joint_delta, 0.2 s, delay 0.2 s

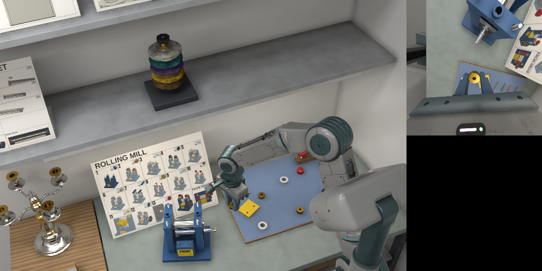R joints 0 29 33 109 -21 48 -65, 487 207 167, 0 0 -100, 94 33 0, 25. Torso joints 579. Base. Camera -442 553 1417, 71 -20 -68, -33 -94 -6

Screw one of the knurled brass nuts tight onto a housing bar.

R507551583417443574230475 B500500500
